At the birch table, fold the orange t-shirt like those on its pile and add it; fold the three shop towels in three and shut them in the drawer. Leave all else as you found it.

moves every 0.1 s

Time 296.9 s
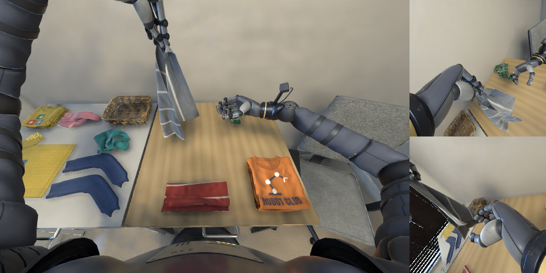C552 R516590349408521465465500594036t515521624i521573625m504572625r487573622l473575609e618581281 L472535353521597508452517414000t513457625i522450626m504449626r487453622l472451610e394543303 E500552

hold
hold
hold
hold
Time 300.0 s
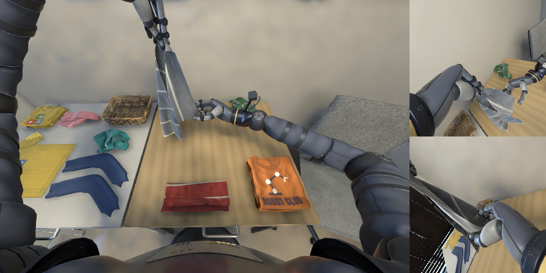C552 R491591348405510471471500596036t515521624i521573625m504572625r487573622l473575609e606587290 L472534353521597508452517414000t513457625i522450626m504449626r487453622l472451610e394542302 E500552

hold
hold
hold
hold
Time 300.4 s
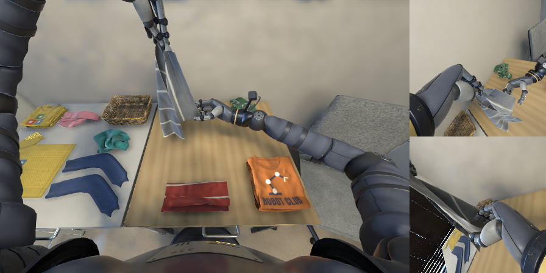C552 R491591348405510471471500596036t515521624i521573625m504572625r487573622l473575609e606587290 L472534353521597508452517414000t513457625i522450626m504449626r487453622l472451610e394542302 E500552

hold
hold
hold
hold
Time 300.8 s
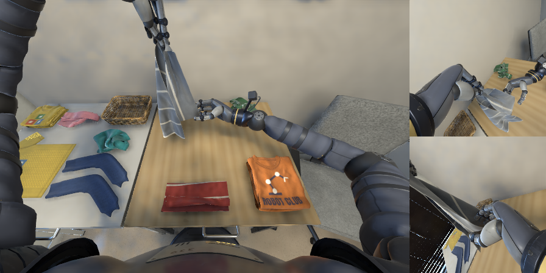C552 R491591348405510471471500596036t515521624i521573625m504572625r487573622l473575609e606587290 L472534353521597508452517414000t513457625i522450626m504449626r487453622l472451610e394542302 E500552

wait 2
Rt500504500i500495500m500495500r500495500l500496500
hold
Rt500504500i500495500m500495500r500495500l500495500
Rt500503500i500495500m500495500r500495500l500495500
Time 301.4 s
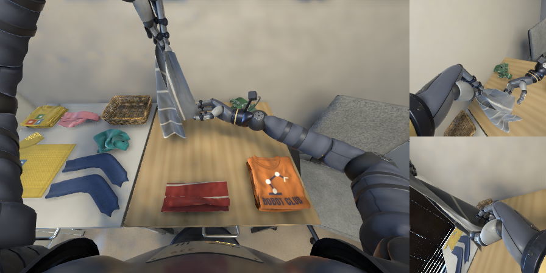C552 R491591348405510471471500596027t515525624i521567625m504567625r487568622l473570609e606587290 L472534353521597508452517414000t513457625i522450626m504449626r487453622l472451610e394542302 E500552

Rt500503500i500495500m500495500r500495500l500495500
Rt500503500i500495500m500495500r500495500l500495500
Rt500503500i500495500m500495500r500495500l500495500
Rt500503500i500495500m500495500r500495500l500495500
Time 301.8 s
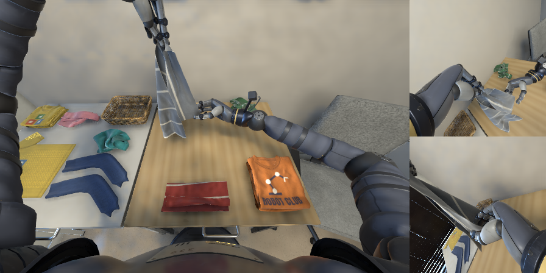C552 R491591348405510471471500596017t515529624i521561625m504561625r487561622l473564609e606587290 L472534353521597508452517414000t513457625i522450626m504449626r487453622l472451610e394542302 E500552

Rt500504500i500495500m500495500r500495500l500495500
Rt500504500i500495500m500495500r500495500l500494500
Rt500504500i500495500m500495500r500495500l500494500
Rt500504500i500494500m500495500r500495500l500494500
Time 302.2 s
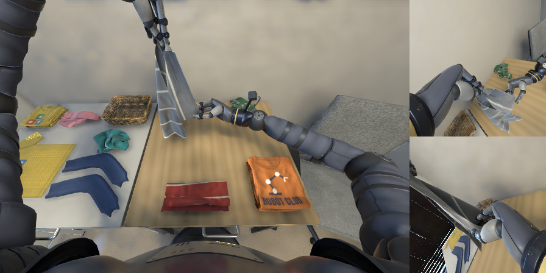C552 R491591348405510471471500596006t515533624i521555626m504554625r487555622l473556610e606587290 L472534353521597508452517414000t513457625i522450626m504449626r487453622l472451610e394542302 E500552

Rt500504500i500495500m500495500r500495500
Rt500504501l500497500
Rt500504500i500494498m500495499r500494500l500495500
Rt500505500m500496500
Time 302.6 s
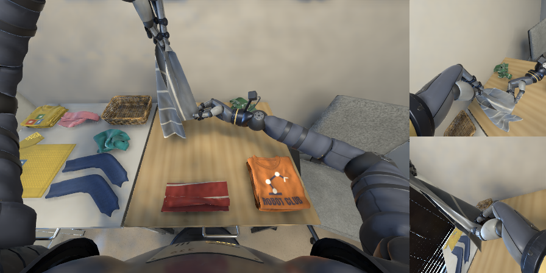C552 R491591348405510471471500596000t515537625i521550625m504549625r487549622l472551610e606587290 L472534353521597508452517414000t513457625i522450626m504449626r487453622l472451610e394542302 E500552

Rt500507500i500496499
hold
Rt500508499i500498499
Rt500513496i499494498m500496498
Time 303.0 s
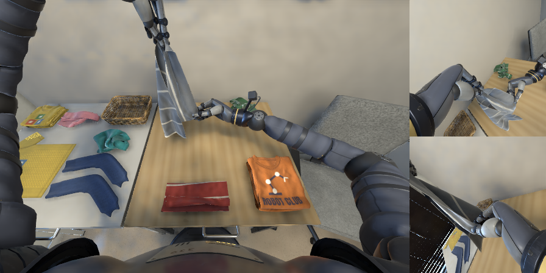C552 R491591348405510471471500596000t515539626i522551626m504549627r487547622l473549610e606587290 L472534353521597508452517414000t513457625i522450626m504449626r487453622l472451610e394542302 E500552

Rt501520492i498490496m500493496
Rt502524490i498486495m501492496
Rt502524490
hold
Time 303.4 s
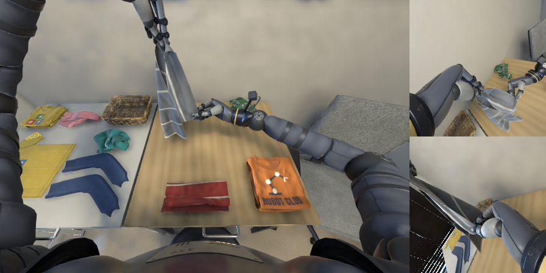C552 R491591348405510471471500596000t516540625i523550625m504548626r487547622l473549610e606587290 L472534353521597508452517414000t513457625i522450626m504449626r487453622l472451610e394542302 E500552

hold
hold
hold
hold
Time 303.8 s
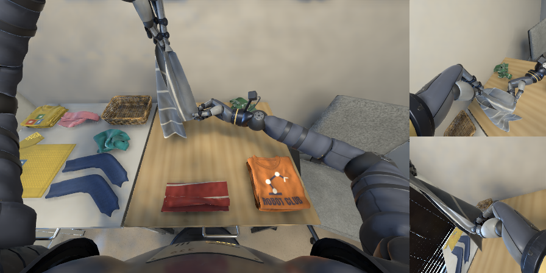C552 R491591348405510471471500596000t516540625i523549625m504548626r487547622l473549610e606587290 L472534353521597508452517414000t513457625i522450626m504449626r487453622l472451610e394542302 E500552

hold
hold
R503496500501500497500 L498500501500499500500
R508492501503500493500 L497501501
R512488502504501489500 L496501502500498499500
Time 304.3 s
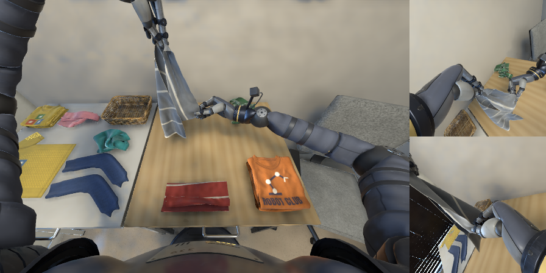C552 R493589348406518472471499596000t516540625i523549625m504548626r487547622l473549610e609582291 L471535354521597508453517414000t513457625i522450626m504449626r487453622l472451610e393542302 E500552

R514486502505501487500 L495502502499497498500
R515484503506501486500 L494503503499497498500
R514483504506501485500 L495503503499497498500
R514482504507501485500 L495504503499497498500
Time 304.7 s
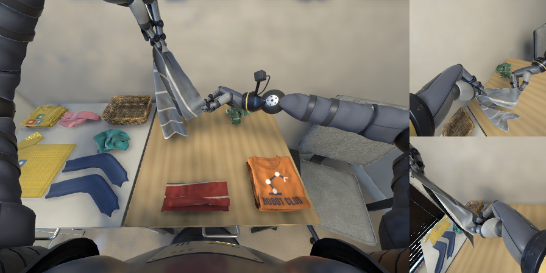C552 R499583350411540477473496596000t516540625i523550625m504548626r487547622l473549610e614558293 L469536355524597507458517411000t513457625i522450626m504449626r487453622l472451610e392544301 E500552

R513482504507501485500 L494505503499497498500
R511481504506501485500 L494505503499497498500
R510481504506501485500e493448495 L494504502500498498500
R509481504506501485500e491451493 L495505502500498498500
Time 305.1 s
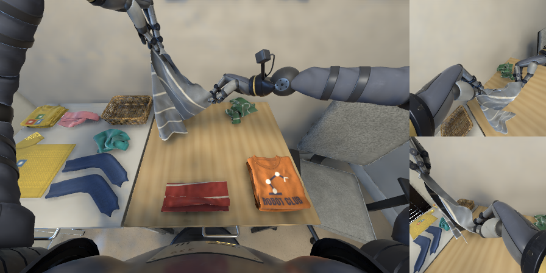C552 R505575352423561483474493596000t516540625i523550625m504548626r487547622l473549610e613534292 L467538357527596507462518409000t513457625i522450626m504449626r487453622l472451610e390546300 E500552

R509480504506501485500e489455492 L495505503499497498500
R508480504506501485500e488459491 L494506503499497497500
R507480505506502486500e489466491 L494507502499497497500
R506480505506502486500e490474493 L495507502499497498500
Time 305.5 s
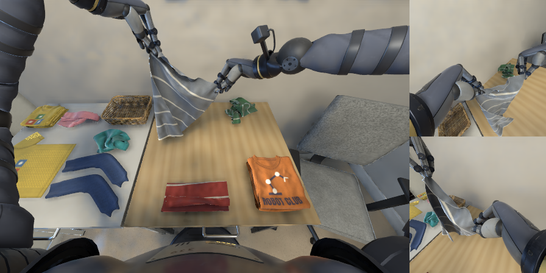C552 R509567355437578491474490596000t516540625i523550625m504548626r487547622l473549610e608516288 L465541358530595507467518407000t513457625i522450626m504449626r487453622l472451610e388548298 E500552

R506480505506502485500e492481494 L495507503499498498500
R506479506507502485500e492484495 L495508503500498498500
R505478506506503486500e490482495 L495509503500497498500
R504477506506503486500 L494510503499497498500
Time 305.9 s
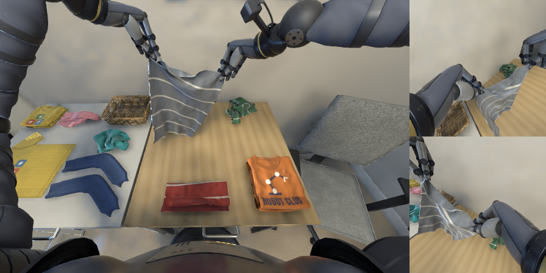C552 R513558357456590501476487596000t515540625i523550625m504548626r487547622l473549610e604508285 L462545359533594508471518406000t513457625i522450626m504449626r487453622l472451610e385551296 E500552

R503478506506502485500 L494510503499498498500
R503478506506502485500 L494510503499498497500
R502478506506502486500 L495510503499498497500
R501482505505502489500 L496509502500498498500
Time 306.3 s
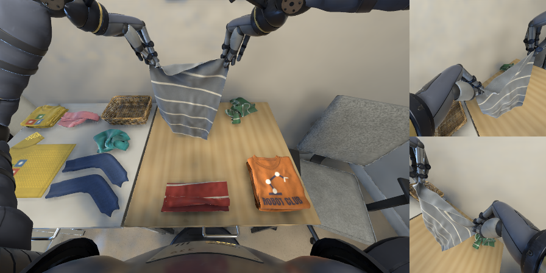C552 R515549361477597511475483595000t515541625i523550625m504548626r487547622l473549610e597499284 L460549361536593507474517405000t513457625i522450626m504449626r487453622l472451610e383554294 E500552

R501487503503501492500 L497506501500498499500
R501493501502501496500
L500501500
R501500500500500500500
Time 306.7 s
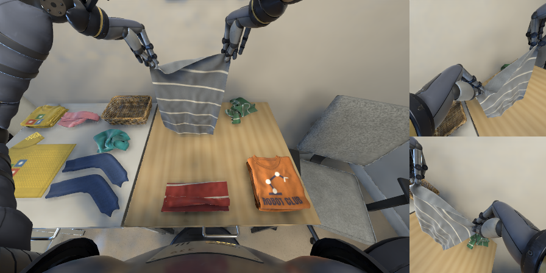C552 R515547361482597513476482595000t515541625i523550625m504548626r487547622l473549610e594496283 L459550361537593508476518405000t513457625i522450626m504449626r487453622l472451610e382555293 E500552

R500500500
hold
hold
hold
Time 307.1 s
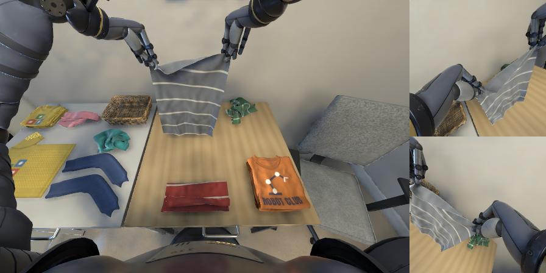C552 R515547361482597513475483595000t515541625i523550625m504548626r487547622l473549610e594496283 L459551361537593508476518405000t513457625i522450626m504449626r487453622l472451610e382555293 E500552

hold
hold
hold
hold
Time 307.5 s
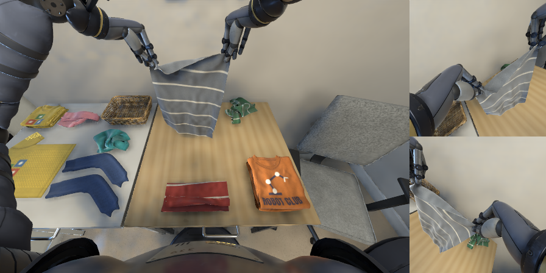C552 R515547361482597513475483595000t515541625i523550625m504548626r487547622l473549610e594496283 L459550361537593508476518405000t513457625i522450626m504449626r487453622l472451610e382555293 E500552

hold
hold
hold
hold
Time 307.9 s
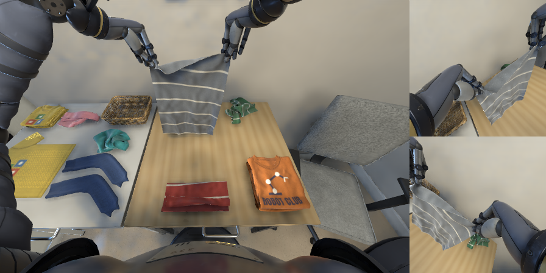C552 R515547361482597513475483595000t515541625i523550625m504548626r487547622l473549610e594496283 L459550361537593508476518405000t513457625i522450626m504449626r487453622l472451610e382555293 E500552

hold
hold
hold
hold
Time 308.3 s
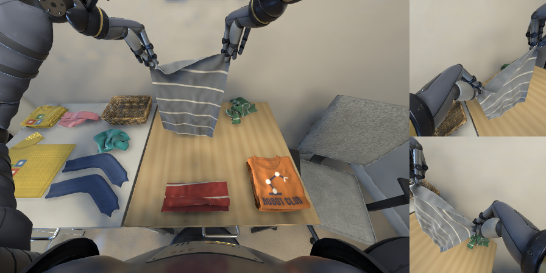C552 R515547361482597513475483595000t515541625i523550625m504548626r487547622l473549610e594496283 L459550361537593508476518405000t513457625i522450626m504449626r487453622l472451610e382555293 E500552

hold
hold
hold
hold
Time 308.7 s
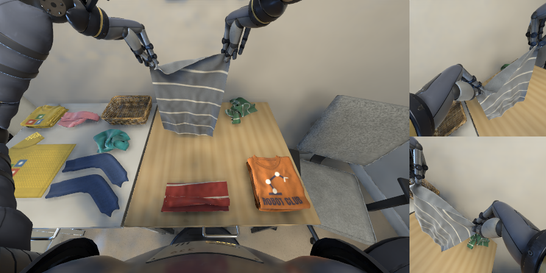C552 R515547361482597513475483595000t515541625i523550625m504548626r487547622l473549610e594496283 L459550361537593508476518405000t513457625i522450626m504449626r487453622l472451610e382555293 E500552

hold
hold
hold
hold
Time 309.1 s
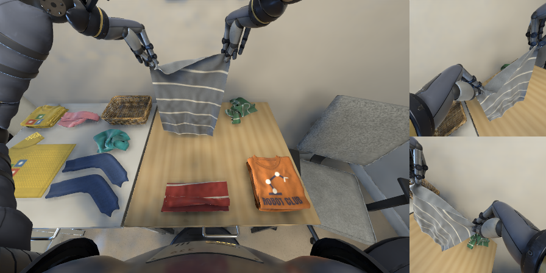C552 R515547361482597513475483595000t515541625i523550625m504548626r487547622l473549610e594496283 L459550361537593508476518405000t513457625i522450626m504449626r487453622l472451610e382555293 E500552

hold
hold
hold
hold
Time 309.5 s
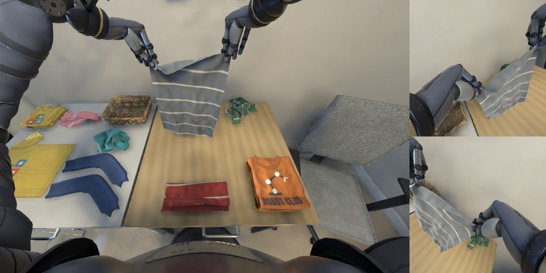C552 R515547361482597513475483595000t515541625i523550625m504548626r487547622l473549610e594496283 L459550361537593508476518405000t513457625i522450626m504449626r487453622l472451610e382555293 E500552

hold
R501500503 L501502502
R502501506500500499500e496499501 L503505505
R502502509 L504509509
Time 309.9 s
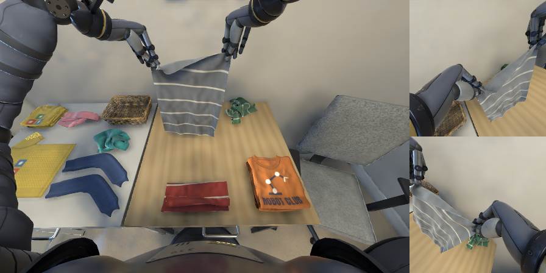C552 R516547363483598513475483595000t515541625i523550625m504548626r487547622l473549610e593496284 L460552362537593508476518405000t513457625i522450626m504449626r487453622l472451610e383556294 E500552

R502502511500501499500 L504511512
R503503512500501499500 L504511513
R503504512501500498500 L504510512500499500500
R502503513 L504510512
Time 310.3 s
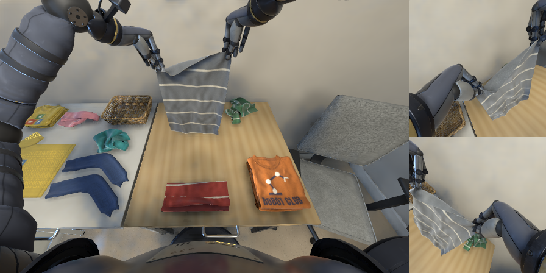C552 R517548369485598514476483595000t515541625i523550625m504548626r487547622l473549610e592497286 L462557368537593508476517404000t513457625i522450626m504449626r487453622l472451610e385558296 E500552

R502503513500501499500 L503510513
R501504514500501499500 L501509514500499500500
R500504515 L500508514
R500505515 L500508515
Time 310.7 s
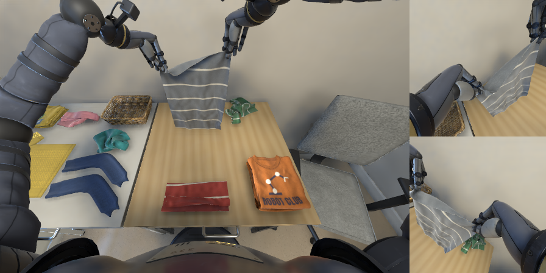C552 R517550375486598514476483596000t515541625i523550625m504548626r487547622l473549610e590500290 L463561374537593508477517404000t513457625i522450626m504449626r487453622l472451610e388560298 E500552

R500506515e492503508 L500508515
R500507515e492503508 L500507515
R500506514 L500505514
R500505511 L499504512
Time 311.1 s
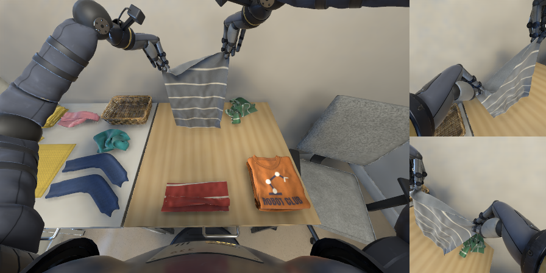C552 R517553382486598514476483596000t515541625i523550625m504548626r487547622l473549610e587502294 L463564381537593508477517404000t513457625i522450626m504449626r487453622l472451610e391561300 E500552

R500504508 L500502508
R500502504 L500501504
hold
L500499499
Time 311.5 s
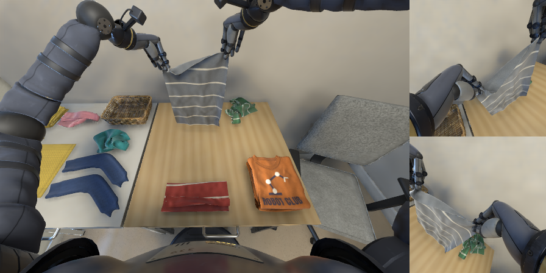C552 R517554383486598514476483596000t515541625i523550625m504548626r487547622l473549610e586503295 L462564383537593508477517404000t513457625i522450626m504449626r487453622l472451610e392561301 E500552

hold
hold
hold
hold
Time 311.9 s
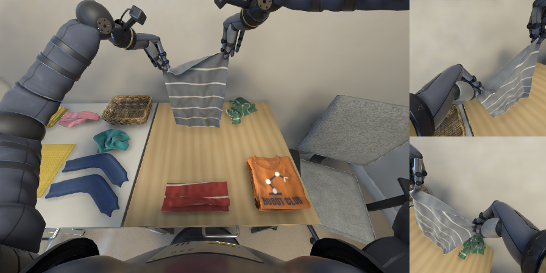C552 R517554383486598514476483596000t515541625i523550625m504548626r487547622l473549610e586503295 L462564383537593508477517404000t513457625i522450626m504449626r487453622l472451610e392561301 E500552

R500503498 L500503498500500499500
R500507495 L500507496
R500511492500501500500e505502499 L500511493
R500513490e508506501 L499514491
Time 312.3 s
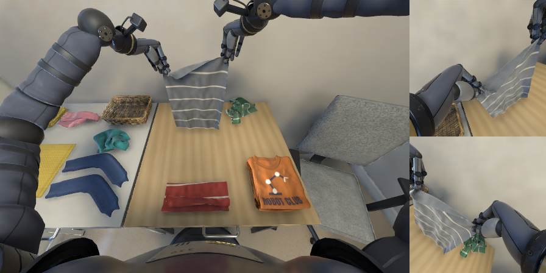C552 R517558381486598514477483596000t515541625i523550625m504548626r487547622l473549610e587504295 L462568380537592508477518404000t513457625i522450626m504449626r487453622l472451610e391563300 E500552

R500514489e508505500 L500515490
R501513489 L500514490499500500500
R500513487499500499500 L500513489
R500513487 L500513488499500500500
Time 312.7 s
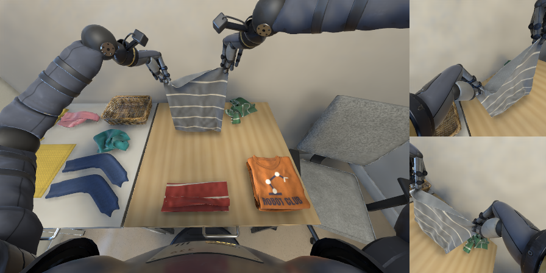C552 R517564375487598513477484596000t515541625i523550625m504548626r487547622l473549610e590505294 L462574376537592507477517404000t513457625i522450626m504449626r487453622l472451610e387566296 E500552

R500512487499500500500e508505499 L500513487
R500512487e511510501 L501512487499500500500
R501512487e508508500 L501512487
R501512487499500500500 L500512487e492502491
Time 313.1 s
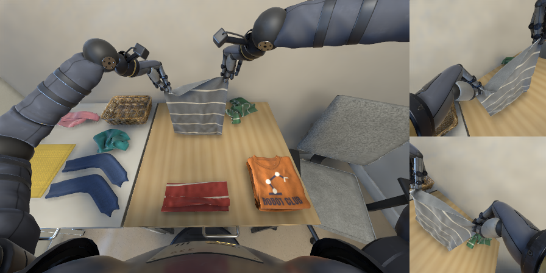C552 R517569370486598513477484596000t515541625i523550625m504548626r487547622l473549610e593507294 L463580370537593506477516404000t513457625i522450626m504449626r487453622l472451610e384569292 E500552

R500511486 L500512487499500500500
R499512486499500499500 L500511486
R500512486 L500512486499500500500
R501512487499500500500 L500512487499500501500
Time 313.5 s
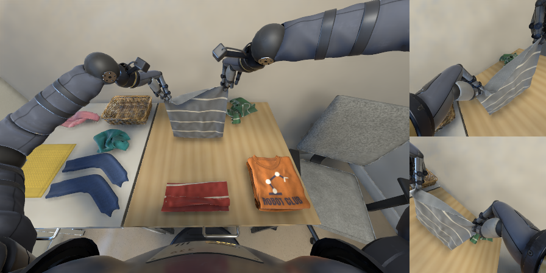C552 R517575364487598512477486596000t515541625i523550625m504548626r487547622l473549610e595508293 L463585364537593505477515404000t513457625i522450626m504449626r487453622l472451610e381570288 E500552

R501512487499500500500 L501511487498500501500
R500512486498500500500 L500512486
R500511486 L500511486
R500510486499500499500 L500511486499501500500
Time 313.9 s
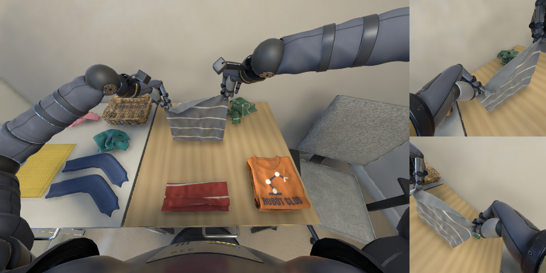C552 R517580357487599510477487597000t515541625i523550625m504548626r487547622l473549610e597510293 L463590358536593504477513404000t513457625i522450626m504449626r487453622l472451610e379572285 E500552

R500511486 L500511485498500500500
R500511486499500500500e501500499 L500511485
R500511486498500500500 L500511486499500501500
R500511487 L501511487498500501500
